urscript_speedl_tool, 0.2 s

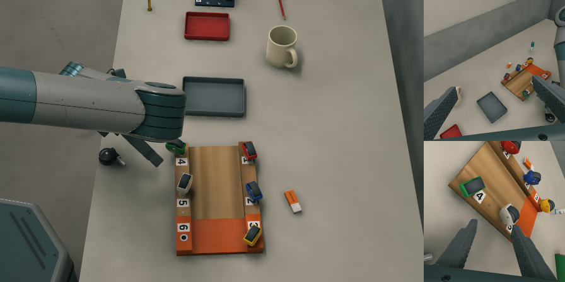R -101 1298 882, 66 69 -30, 34 -63 -70, 58. L -193 854 1224, 70 54 -46, -54 -1 -84, 128. Camera 1392, 3 81 58, 100 -3 0

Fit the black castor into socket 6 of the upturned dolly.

speedl(in_tool([-0.033, -0.123, -0.078, 0.16, -0.24, -1.87]), a=5) # right
rq_move(139) # right
speedl(in_tool([-0.001, -0.001, -0.003, 0.00, 0.00, 0.00]), a=5) # left
rq_move(0) # left
